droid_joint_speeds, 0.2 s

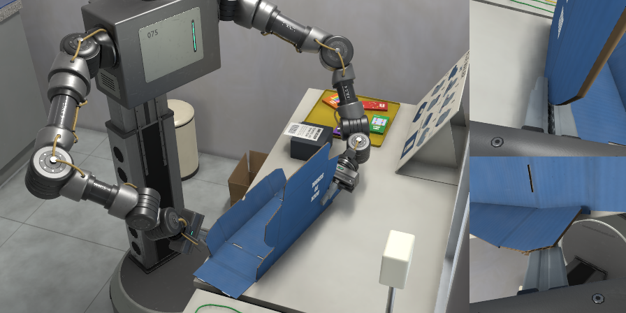R joints 68 47 -101 94 -37 18 -61, 471 -191 44, -8 68 -73, 24 -70 -67, 0. L joints 70 30 -131 62 35 39 -92, 606 129 71, 16 -94 -31, -98 -19 9, 3. Torso joints 816. Base. Camera 1507 -935 1252, -62 52 -59, 66 75 -4

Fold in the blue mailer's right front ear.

[0.18, -0.36, 0.08, -0.37, -0.17, 0.16, 0.07, 1.00, 0.00, 0.00, 0.00, -0.01, 0.00, 0.01, 0.01, 1.00, -0.001, 0.000, 0.000, 0.00]
